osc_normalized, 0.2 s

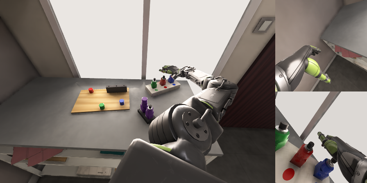R 204 -851 71, 39 -25 -89, 74 -49 46, 0, tips 65 96 80, 23 81 105, 4 84 111, -13 78 106, -31 69 91. L 579 111 232, 0 0 -100, -100 0 0, 96, tips 15 12 123, 21 -106 124, 4 -106 125, -13 -107 122, -28 -104 102. Base. Head -63 41. Camera 59 -78 569, 35 -67 -66, -89 -46 0

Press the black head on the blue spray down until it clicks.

[-0.004, -0.004, -0.101, 0.000, 0.000, 0.000, 1.00, 0.000, 0.000, 0.000, 0.000, 0.000, 0.000, 0.000, 0.000, 0.000, 0.000, 0.000, 0.000, 0.000, 0.000, 0.000, 0.000, 0.000, 0.000, 0.000, 0.000, 0.000, -1.00, 0.000, 0.000, 0.000, 0.000, 0.000, 0.000, 0.000, 0.000, 0.000, 0.000, 0.000, 0.000, 0.000, 0.000, 0.000, 0.000, 0.000, 0.000, 0.000, 0.000]
